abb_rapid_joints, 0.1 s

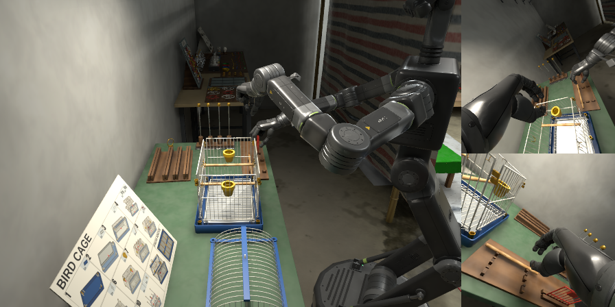R joints 58 22 -75 84 20 -40 48, 587 26 120, 33 19 -92, 79 47 38, 19, tips 15 30 125, 23 64 126, 6 64 125, -10 40 66, -22 39 60. L joints 67 71 -46 105 98 -57 -11, 493 287 376, 26 -22 -94, -72 61 -34, 15, tips 15 -32 124, 24 -62 125, 6 -62 125, -10 -40 66, -21 -40 59. Torso joints 380. Base. Camera -1 1279 752, 45 -77 -44, -87 -50 -2
T_ROB_R: MoveAbsJ [57.7,21.6,-75.3,84.2,20.1,-39.5,48.2], vmax, fine, tool0;
T_ROB_R: g_MoveTo 19.2;
T_ROB_R: Set_thumb [15.2,30.0,124.7];
T_ROB_R: Set_index [23.3,64.4,125.5];
T_ROB_R: Set_middle [6.2,64.2,125.4];
T_ROB_R: Set_ring [-10.0,39.8,66.3];
T_ROB_R: Set_little [-21.5,39.3,59.8];
T_ROB_L: MoveAbsJ [66.6,71.2,-45.7,105.2,97.8,-56.6,-10.6], vmax, fine, tool0;
T_ROB_L: g_MoveTo 15.5;
T_ROB_L: Set_thumb [14.9,-31.7,124.4];
T_ROB_L: Set_index [24.2,-62.3,125.1];
T_ROB_L: Set_middle [6.3,-62.1,125.3];
T_ROB_L: Set_ring [-9.7,-40.1,65.7];
T_ROB_L: Set_little [-21.0,-39.6,59.1];
Set_torso [380.4];
Set_base [0.0,0.0,0.0];

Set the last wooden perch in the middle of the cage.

T_ROB_R: MoveAbsJ [55.1,14.2,-74.3,75.0,14.5,-37.2,50.0], vmax, fine, tool0;
T_ROB_R: g_MoveTo 19.3;
T_ROB_R: Set_thumb [15.1,30.1,124.7];
T_ROB_R: Set_index [23.3,63.5,125.0];
T_ROB_R: Set_middle [6.2,63.6,125.0];
T_ROB_R: Set_ring [-10.0,39.7,66.2];
T_ROB_R: Set_little [-21.2,38.9,59.6];
T_ROB_L: MoveAbsJ [66.6,71.2,-45.7,105.2,97.8,-56.6,-10.5], vmax, fine, tool0;
T_ROB_L: Set_thumb [14.9,-31.3,124.2];
T_ROB_L: Set_middle [6.3,-62.2,125.3];
T_ROB_L: Set_ring [-9.8,-40.3,65.3];
T_ROB_L: Set_little [-20.8,-39.6,59.1];
Set_base [0.0,0.1,0.0];
